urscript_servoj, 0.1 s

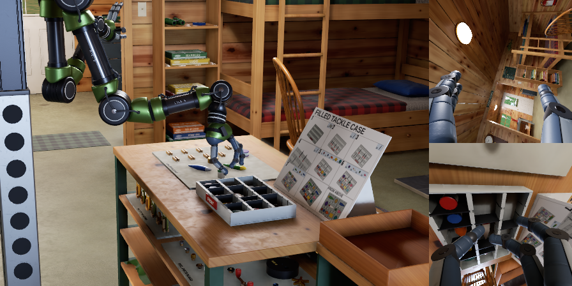R joints 16 12 92 -27 -114 -27, 533 -425 97, 36 -28 -89, 93 20 31, 30, tips 0 -36 145, 12 35 147, -12 -12 136. L joints 48 -7 143 0 -70 0, 409 587 478, 64 71 29, 20 22 -96, 126, tips 0 75 145, 12 -74 147, -12 -74 147. Torso joints 731. Base. Camera -249 -2288 718, 35 90 -26, 93 -36 1
servoj([0.2860, 0.2069, 1.6037, -0.4744, -1.9980, -0.4798]) # right
rq_move(194) # right
set_thumb([0.000, -0.036, 0.145]) # right
set_index([0.012, 0.035, 0.147]) # right
set_middle([-0.012, -0.012, 0.136]) # right
servoj([0.8452, -0.1138, 2.5045, 0.0073, -1.2198, -0.0058]) # left
rq_move(0) # left
set_thumb([0.000, 0.075, 0.145]) # left
set_index([0.012, -0.074, 0.147]) # left
set_middle([-0.012, -0.074, 0.147]) # left
set_torso([0.731])
set_base([0.000, 0.000, 0.0000])

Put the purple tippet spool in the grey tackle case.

servoj([0.2476, 0.2113, 1.6271, 0.0697, -2.0003, 0.1913]) # right
rq_move(198) # right
set_thumb([0.000, -0.036, 0.146]) # right
set_middle([-0.012, -0.017, 0.130]) # right
servoj([0.8412, -0.1122, 2.5017, 0.0036, -1.2193, -0.0045]) # left
set_base([0.000, 0.000, 0.0004])
